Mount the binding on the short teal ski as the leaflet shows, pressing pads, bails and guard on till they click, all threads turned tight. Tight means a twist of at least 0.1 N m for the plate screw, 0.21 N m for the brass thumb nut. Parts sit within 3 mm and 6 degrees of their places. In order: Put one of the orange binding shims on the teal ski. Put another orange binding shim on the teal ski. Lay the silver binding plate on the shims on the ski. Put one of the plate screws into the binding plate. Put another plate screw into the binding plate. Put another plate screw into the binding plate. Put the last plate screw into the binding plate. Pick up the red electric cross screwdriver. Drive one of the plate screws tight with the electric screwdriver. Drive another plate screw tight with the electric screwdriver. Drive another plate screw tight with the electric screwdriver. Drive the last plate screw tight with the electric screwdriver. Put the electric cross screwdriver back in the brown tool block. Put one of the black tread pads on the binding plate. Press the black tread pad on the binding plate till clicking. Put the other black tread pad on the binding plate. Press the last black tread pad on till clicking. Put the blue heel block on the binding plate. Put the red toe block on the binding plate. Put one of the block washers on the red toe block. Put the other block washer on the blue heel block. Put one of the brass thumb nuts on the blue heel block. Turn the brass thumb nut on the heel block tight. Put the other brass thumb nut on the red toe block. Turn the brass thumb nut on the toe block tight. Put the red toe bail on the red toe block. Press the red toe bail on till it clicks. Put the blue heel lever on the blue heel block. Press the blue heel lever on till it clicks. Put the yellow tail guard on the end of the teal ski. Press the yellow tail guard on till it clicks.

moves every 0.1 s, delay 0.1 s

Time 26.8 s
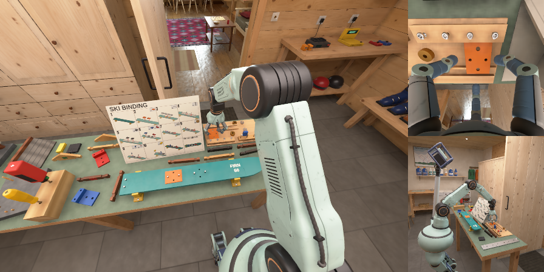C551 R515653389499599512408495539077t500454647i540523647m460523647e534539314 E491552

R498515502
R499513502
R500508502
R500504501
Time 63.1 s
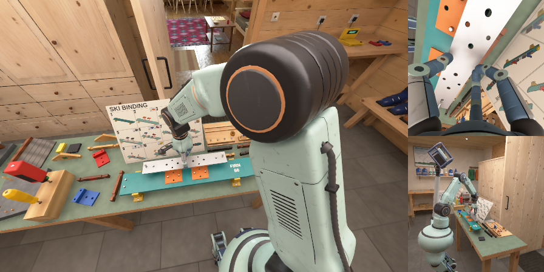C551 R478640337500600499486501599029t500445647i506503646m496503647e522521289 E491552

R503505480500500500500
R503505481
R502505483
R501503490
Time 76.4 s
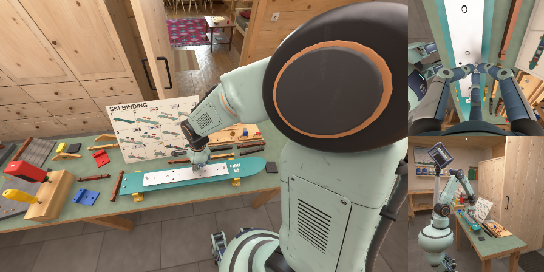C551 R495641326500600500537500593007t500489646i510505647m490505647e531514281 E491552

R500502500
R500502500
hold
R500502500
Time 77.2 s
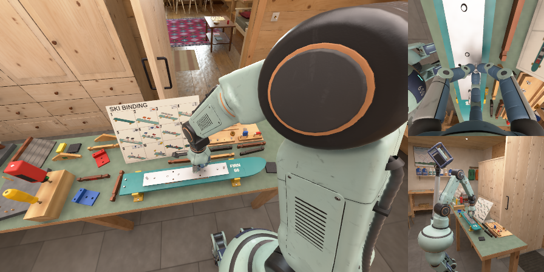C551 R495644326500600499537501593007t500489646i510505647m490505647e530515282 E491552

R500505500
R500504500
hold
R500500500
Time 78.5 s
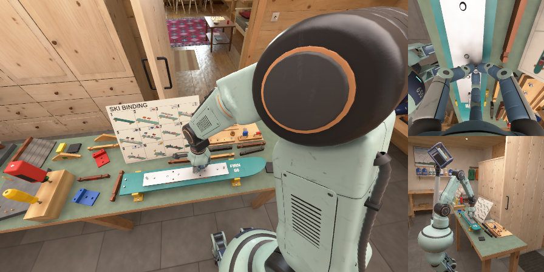C551 R495646326500600499537501593007t500488646i510505647m490505647e530516284 E491552

Rt500495500i504503500m496502500
Rt500496500m496502500
Ri503502500m497502500
Rm498502500
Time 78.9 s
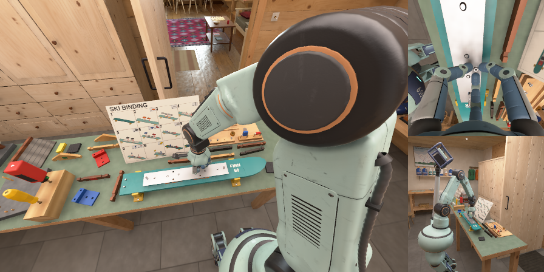C551 R495646326500600499537501593016t500484647i514508647m487507647e530516283 E491552

hold
R500498500
R500496500
R500491500
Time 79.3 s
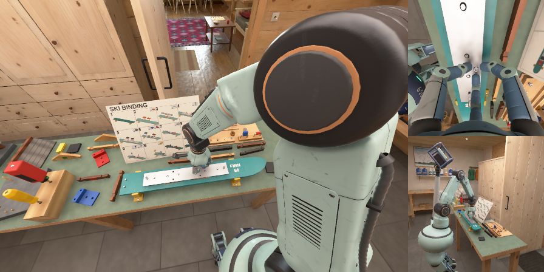C551 R495645326500600499537501593019t500483647i515508647m485509647e530515283 E491552

R501486502
R504488507500498500500
R509494514500495500500
R517501526499492499500
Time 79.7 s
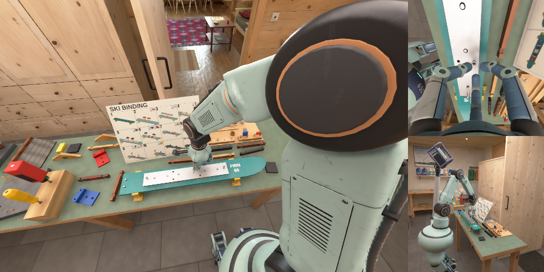C551 R496641328499600500535501594019t500483647i515509647m485509647e532514281 E491552

R523506537500488499500
R527509543500486500500
R529509545500485500500
R527510547501485500500
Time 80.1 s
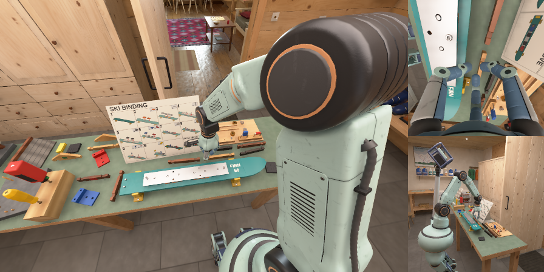C551 R506643344500600499518501598019t500483647i515509647m485509647e534517289 E491552

R525510548501485500500
R521510546501486499500
R517509544501488499500
R512507534501490500500
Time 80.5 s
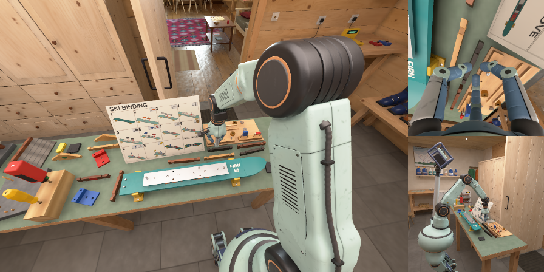C551 R516647364500600499496501600019t500483647i515509647m485509647e536526301 E491552

R508505524500493500500
R504503514501496500500
R502502507501498500500
R501500503
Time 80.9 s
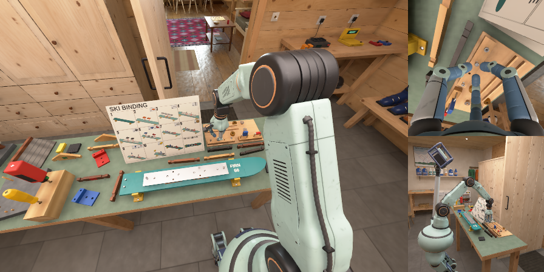C551 R520649374500600499487501599019t500483647i515509647m485509647e537532308 E491552

hold
hold
R500501500
hold
R500500500
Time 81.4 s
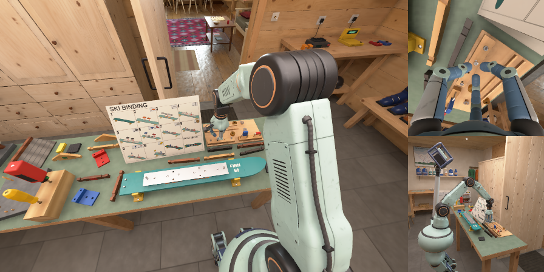C551 R520649374500600500487500599019t500483647i515509647m485509647e537532309 E491552

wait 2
R500501500
R500504500
R500509500
R500512500
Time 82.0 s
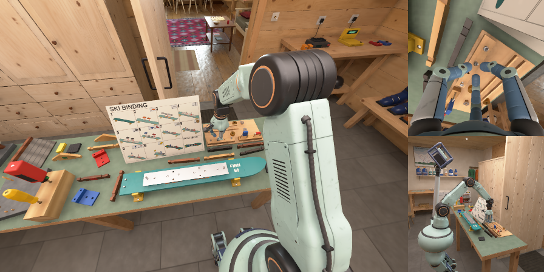C551 R520650374500600500487500599019t500483647i515509647m485509647e537532309 E491552

R500513500
R500513500
R500509499
R500504500
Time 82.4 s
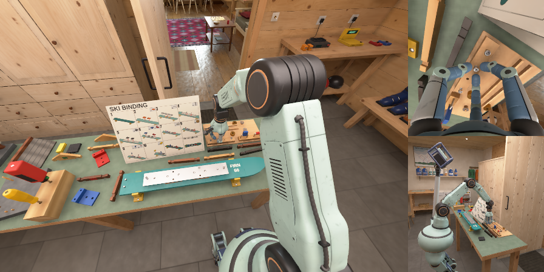C551 R520656374500600500487500599019t500483647i515509647m485509647e536535311 E491552

R500501500
hold
Rt500505500i495497500m505497500
hold
Rt500505500i495497500m505497500
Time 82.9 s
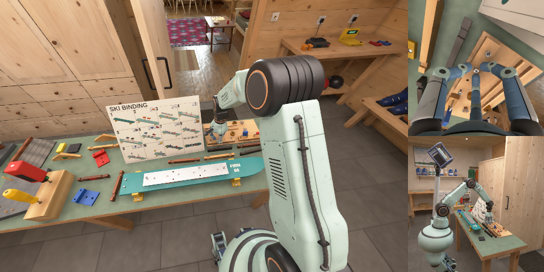C551 R520657374500600500487500599017t500484647i514508647m485508647e536536312 E491552

Rt500505500i495497500m505497500
Rt500503500m501500500
Rt500503498i495497497m505497497
Rt500504497i492496495m508496495
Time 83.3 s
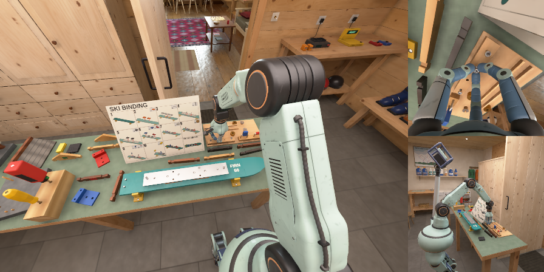C551 R520656374500600500487500599008t500489647i511506648m489506648e536535312 E491552

hold
Ri494497496
hold
hold
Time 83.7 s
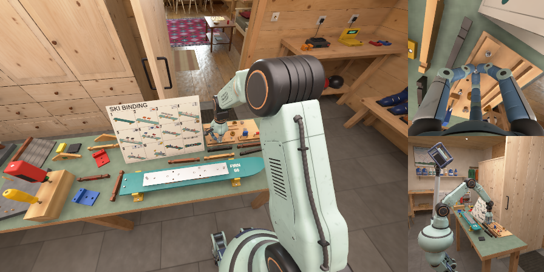C551 R520657374500600500487500599007t500489646i509505647m490506647e536536312 E491552

R500498500
R500495500
R500489500
R500483499
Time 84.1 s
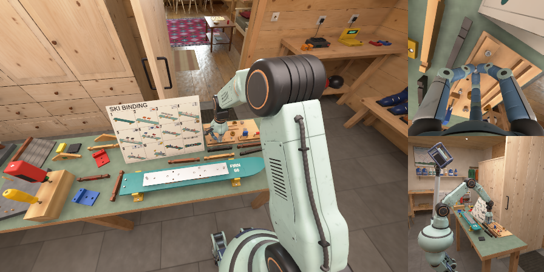C551 R520656374500600500487500599007t500489646i510505646m490506647e536535311 E491552

R498483496
R495485491500502500500
R488488481500505500500
R480488472500507500500
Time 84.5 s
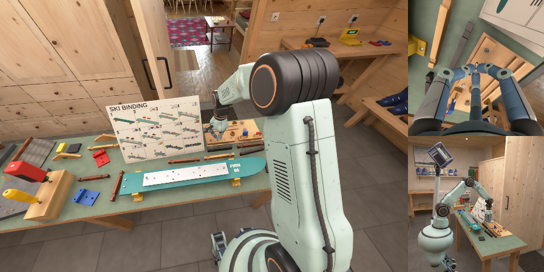C551 R519649372500600500488500599007t500489646i510505646m490506647e537531307 E491552

R471489467499509500500
R465490466499510500500
R460492467500510500500
R458493467500510500500
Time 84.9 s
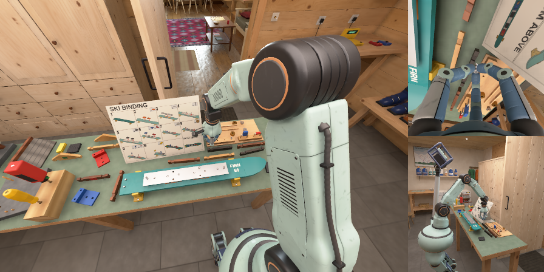C551 R507644359500600500501500600007t500489646i510505646m490506647e533524299 E491552

R458494467499510500500
R457494467499511500500
R458493469500511501500i494498498
R458493468500511501500
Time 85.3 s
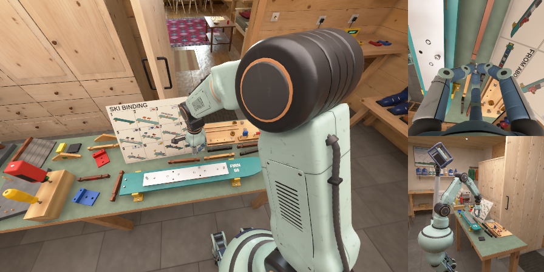C551 R489641345501600500516500599007t500489646i510505646m490506647e526521291 E491552

R459494469500510500500
R462495472499509500500
R470496477499508501500
R479497484500506501500
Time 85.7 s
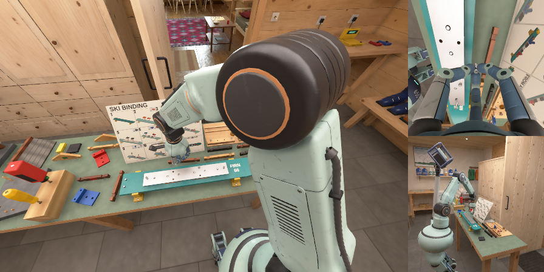C551 R471638331501600500531500595007t500489646i510505647m490506647e520520286 E491552

R488498491
R493499495499501501500
R497499497
R499499499
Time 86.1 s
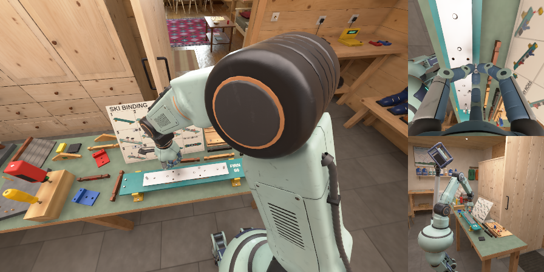C551 R465638326500600500536500593007t500489646i510505647m490506647e517520284 E491552

R500500500500500500500
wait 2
R500500500
hold
Ri493498496m506496496
hold
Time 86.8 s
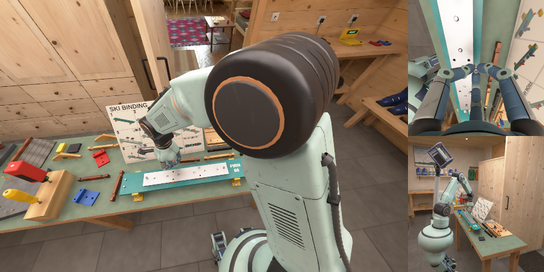C551 R464637326500600499536501593007t500489646i510505647m490506647e517520284 E491552

R500501498
R500503496
R501506492501500499500
R501509489i495497497m507497497
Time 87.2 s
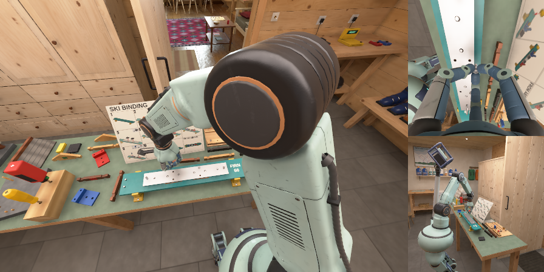C551 R464638325500600499536501593007t500489646i509506646m489505646e517520284 E491552

R501507491
R501504495
hold
hold
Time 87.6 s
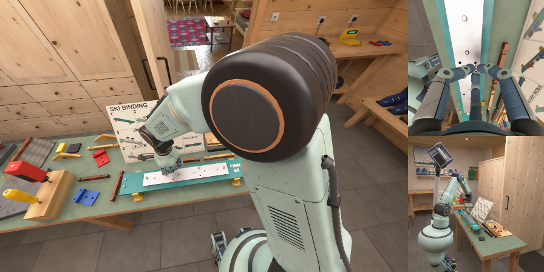C551 R465641322501600500536500593007t500489646i509506646m489505647e516520283 E491552

hold
R500501500
R500502500499500501500
R500502500
R500502500
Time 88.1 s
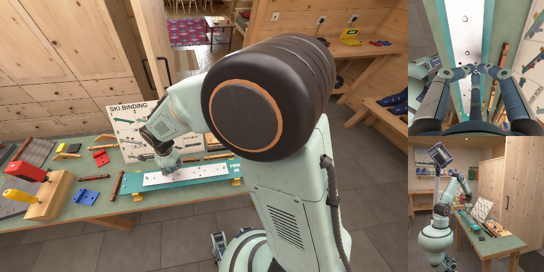C551 R465641322500600499536501593007t500489646i509506646m489505647e516520283 E491552

R500502500
R500502500
R500503500i495496498m508498497
R500505500
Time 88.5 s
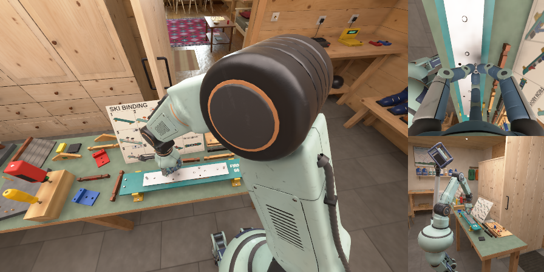C551 R465642322500600499536501593007t500489646i509506646m489505647e516521283 E491552

R500506500
R500505500
R500505500i493498497m506496497
R500505499
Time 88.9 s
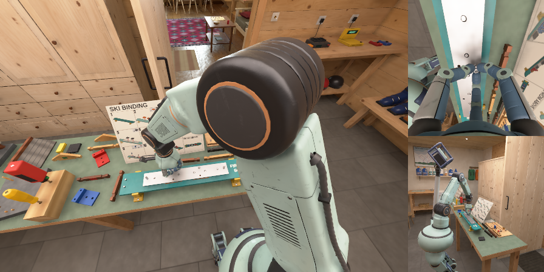C551 R465645322500600499536501593007t500489646i511505647m491506647e515521284 E491552

R500505499
hold
R500500500
hold
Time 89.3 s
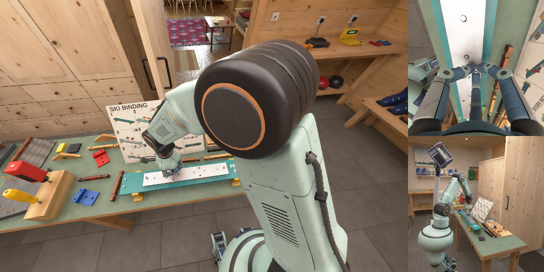C551 R465646322500600499536501593007t500489646i510505647m490506647e514522285 E491552

hold
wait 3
Ri495498497m506497496
Rt500501499i498499499m502499499
R500499500t500499500i501500500m499500500
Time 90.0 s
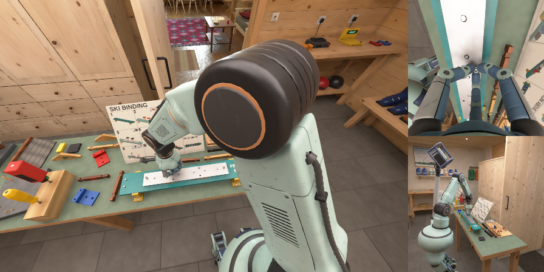C551 R465646321500600499536501593007t500489646i510505647m490506647e515522285 E491552

Rt500497500i502501500m498501500
Rt500495500i504503500m496502500
Rt500495500i505504500m495503500
Ri504503500m497502500
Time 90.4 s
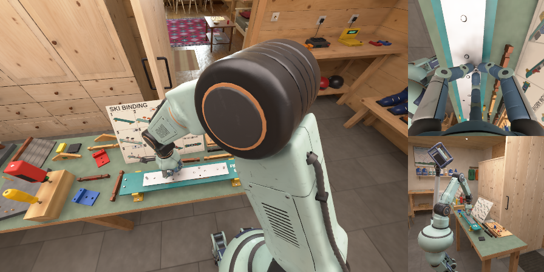C551 R465646321500600499536501593014t500485646i513507647m487507647e515522285 E491552

Ri502501500
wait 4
R500498500
R500496500
R501491501
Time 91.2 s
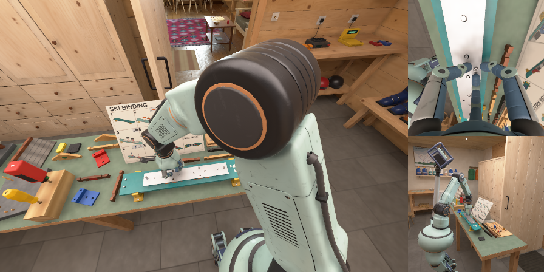C551 R465645321500600499536501593019t500483646i515509647m485508647e515522285 E491552

R502486502
R506487505
R513492510
R523497520
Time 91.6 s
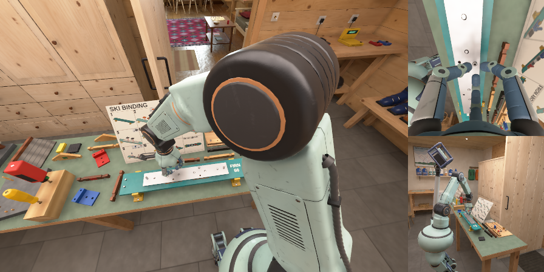C551 R466641323500600499536501593019t500483646i515509647m485508647e517520283 E491552

R533500528
R539501533500501500500
R541501535
R542502536
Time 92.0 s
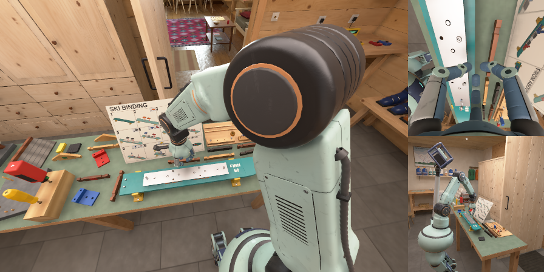C551 R479640333499600499537501593019t500483646i516509647m485508647e523519286 E491552

R542502536
R542502535501501499500
R542502535
R540503535
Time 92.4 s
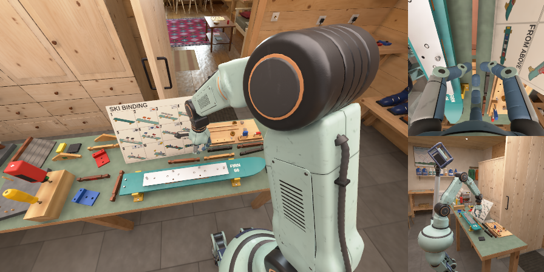C551 R497641349499600499538501593019t500483646i516509647m485508647e530521292 E491552

R535505536
R522510534
R509514532501501499500
R499515524
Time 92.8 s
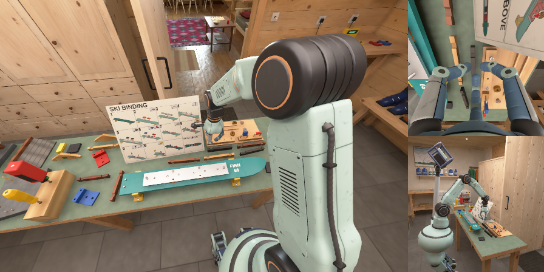C551 R512643364499600499538501593019t500483646i516509647m485509647e535526301 E491552

R494514517
R494509510
R496505505
hold
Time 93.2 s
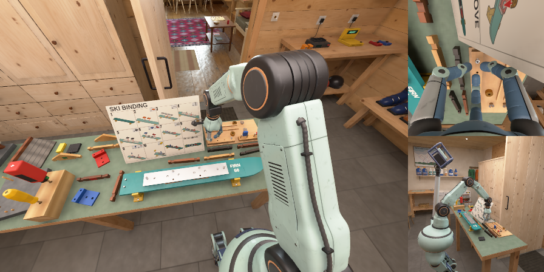C551 R511649372500600500539500592019t500483646i516509647m485509647e533532308 E491552

hold
R500500500
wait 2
R500501500
R500503500
R499509500
